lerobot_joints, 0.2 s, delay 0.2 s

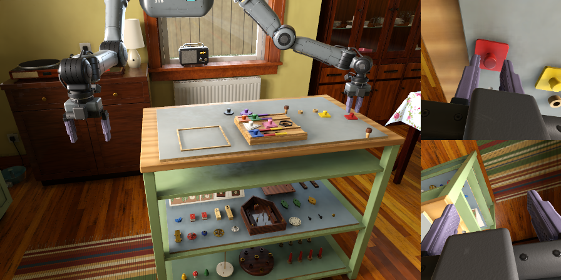R joints 30 2 3 69 -2 -98 -2, 596 -277 145, 0 0 -100, 0 -100 0, 94. L joints 11 37 67 40 -17 -78 -61, 225 795 54, 0 -1 -100, -12 -99 1, 30. Torso joints 649. Base. Camera 1428 43 542, -89 6 -45, 7 100 -1
{"right_j1.pos": 29.7, "right_j2.pos": 1.5, "right_j3.pos": 3.1, "right_j4.pos": 68.5, "right_j5.pos": -1.6, "right_j6.pos": -98.3, "right_j7.pos": -1.9, "right_grip.pos": 100, "left_j1.pos": 11.1, "left_j2.pos": 37.4, "left_j3.pos": 66.6, "left_j4.pos": 39.7, "left_j5.pos": -17.2, "left_j6.pos": -78.1, "left_j7.pos": -61.4, "left_grip.pos": 31, "t1.pos": 648.7, "forward.pos": 0.0, "left.pos": 0.0, "turn_left.pos": 0.0}

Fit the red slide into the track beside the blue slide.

{"right_j1.pos": 29.7, "right_j2.pos": 1.5, "right_j3.pos": 3.1, "right_j4.pos": 68.5, "right_j5.pos": -1.6, "right_j6.pos": -98.3, "right_j7.pos": -1.9, "right_grip.pos": 100, "left_j1.pos": 12.0, "left_j2.pos": 39.3, "left_j3.pos": 64.8, "left_j4.pos": 33.3, "left_j5.pos": -15.7, "left_j6.pos": -73.6, "left_j7.pos": -62.2, "left_grip.pos": 31, "t1.pos": 648.8, "forward.pos": 0.1, "left.pos": 0.0, "turn_left.pos": 0.0}
